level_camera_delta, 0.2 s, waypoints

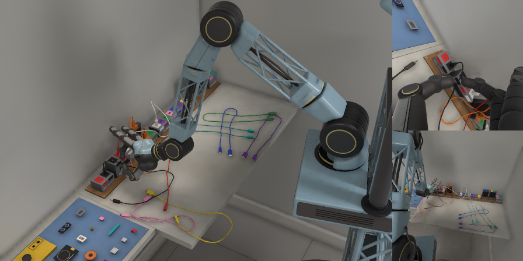R -297 1344 1553, -79 53 32, -17 -69 70, 14, tips 0 -20 158, 30 123 159, 0 18 160, -30 124 157. Base. Camera 2290, -1 61 79, 100 2 0

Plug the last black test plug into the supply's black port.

R498503488514471480501t500500500i500502498m500500500r500500500 B500500500
